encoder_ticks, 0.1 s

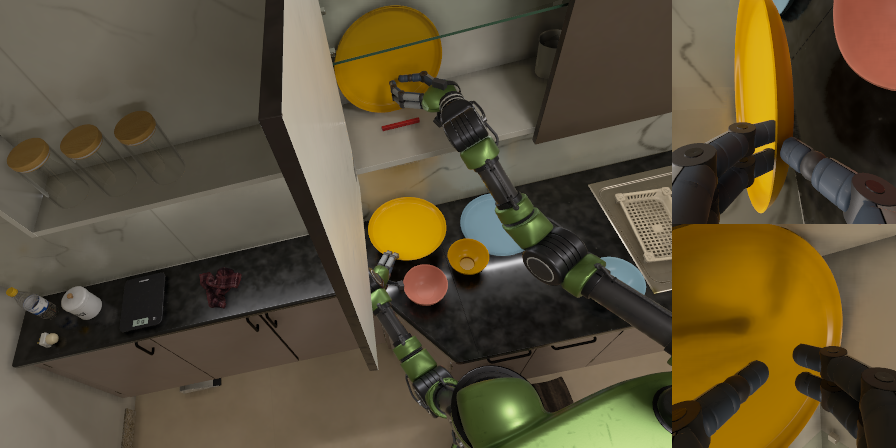R joints -32 76 58 -36 -54 -68, 847 225 715, 72 69 -9, -69 72 0, 18, tips 0 -20 147, 12 15 146, -12 15 147. L joints 23 18 87 21 -89 -53, 684 317 130, 77 -50 -41, -34 23 -91, 0, tips 0 5 143, 12 -11 147, -12 -10 147. Torso joints 702. Base. Camera -32 356 1474, 56 8 -83, -12 -98 -18
1686,2908,2708,1640,1439,1275,18,0,-20,147,12,15,146,-12,15,147,2306,2248,3038,2287,1036,1440,0,0,5,143,12,-11,147,-12,-10,147,702,0,0,2048

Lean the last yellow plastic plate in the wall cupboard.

1662,2804,2972,1668,1298,1184,15,0,-17,146,12,15,147,-12,15,147,2307,2247,3040,2291,1039,1438,0,0,-14,133,12,14,133,-12,13,135,702,0,0,2048
